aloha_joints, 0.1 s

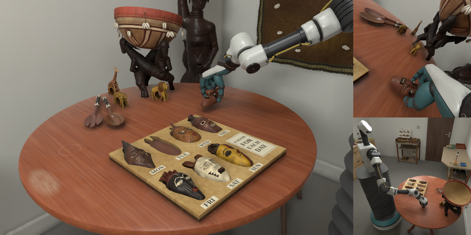R joints -17 48 79 16 -38 57, 332 -615 41, 2 -2 -100, 73 -69 3, 27, tips 14 16 124, 15 72 125, 6 44 67, -10 40 59, -21 40 54. Torso joints 421. Base. Camera 526 381 436, -6 -90 -42, -100 8 -4
[-0.295, 0.844, 1.376, 0.281, -0.659, 0.998, 0.28, 0.014, 0.016, 0.124, 0.015, 0.072, 0.125, 0.006, 0.044, 0.067, -0.010, 0.040, 0.059, -0.021, 0.040, 0.054, 0.421, 0.000, 0.000, 0.000]

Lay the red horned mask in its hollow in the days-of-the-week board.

[-0.355, 0.919, 1.519, 0.341, -0.689, 0.967, 0.12, 0.016, 0.036, 0.120, 0.017, 0.054, 0.121, 0.006, 0.044, 0.065, -0.010, 0.041, 0.057, -0.021, 0.041, 0.053, 0.422, 0.000, 0.000, 0.000]
